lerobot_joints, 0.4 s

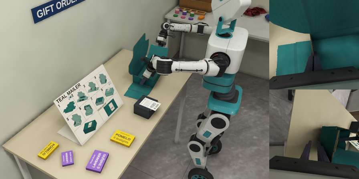R joints 63 42 -59 81 -84 80 -148, 533 -157 64, 0 54 -84, 1 84 54, 25. L joints 100 36 -120 105 -112 52 -101, 541 144 21, 40 -10 -91, -2 -99 10, 2. Torso joints 382. Base. Camera -18 1540 1135, 32 -72 -62, -91 -41 0
{"right_j1.pos": 63.1, "right_j2.pos": 42.4, "right_j3.pos": -59.1, "right_j4.pos": 81.1, "right_j5.pos": -83.8, "right_j6.pos": 80.5, "right_j7.pos": -147.9, "right_grip.pos": 20, "left_j1.pos": 100.1, "left_j2.pos": 36.1, "left_j3.pos": -119.9, "left_j4.pos": 104.6, "left_j5.pos": -112.1, "left_j6.pos": 51.8, "left_j7.pos": -100.9, "left_grip.pos": 2, "t1.pos": 382.5, "forward.pos": 0.0, "left.pos": 0.0, "turn_left.pos": 0.0}

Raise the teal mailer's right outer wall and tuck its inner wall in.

{"right_j1.pos": 60.8, "right_j2.pos": 41.7, "right_j3.pos": -57.2, "right_j4.pos": 80.3, "right_j5.pos": -80.7, "right_j6.pos": 78.0, "right_j7.pos": -149.9, "right_grip.pos": 41, "left_j1.pos": 100.5, "left_j2.pos": 30.9, "left_j3.pos": -120.7, "left_j4.pos": 102.3, "left_j5.pos": -110.3, "left_j6.pos": 57.0, "left_j7.pos": -100.7, "left_grip.pos": 0, "t1.pos": 382.3, "forward.pos": 0.0, "left.pos": 0.0, "turn_left.pos": 0.0}
